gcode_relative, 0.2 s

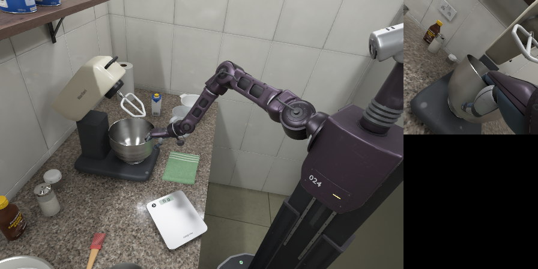R 284 -632 1000, 26 -21 -94, 72 -62 33, 14, tips 13 26 105, 18 53 106, 4 52 105, -11 53 102, -23 55 91. Camera 685 84 1714, -55 -57 -61, -78 62 13

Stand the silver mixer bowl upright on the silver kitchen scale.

G91 G1 X0.0 Y0.0 Z0.0 A0.0 B0.0 C0.0 S6.3
M100 (thumb) 0.0 2.3 0.1
M100 (index) 0.1 1.6 0.1
M100 (middle) 0.0 -2.2 0.3
M100 (ring) 0.0 -3.1 0.1
M100 (little) 0.0 -2.2 0.0
